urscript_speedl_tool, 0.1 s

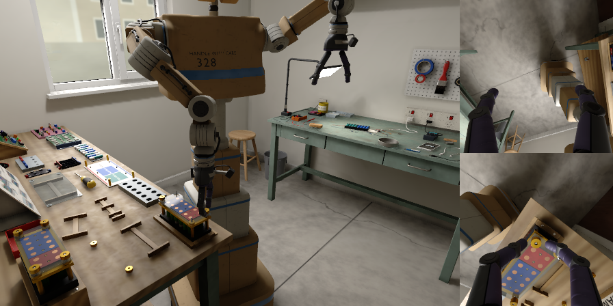R -72 475 754, 0 100 0, -21 0 -98, 29, tips 0 -23 146, 0 23 147. L 356 129 1030, 0 100 0, -91 0 -41, 126, tips 0 75 146, 0 -74 147. Base. Camera 1371, 0 36 93, 100 0 0

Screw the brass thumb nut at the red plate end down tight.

speedl(in_tool([-0.002, 0.000, 0.012, 0.00, 0.00, -0.05]), a=5) # right
rq_move(215) # right
set_thumb([0.000, 0.030, 0.000]) # right
set_index([0.000, -0.024, 0.000]) # right
speedl(in_tool([0.000, 0.000, 0.000, 0.00, 0.00, 0.00]), a=5) # left
rq_move(0) # left
set_thumb([0.000, 0.000, 0.000]) # left
set_index([0.000, 0.000, 0.000]) # left
set_base([0.000, 0.000, 0.00])
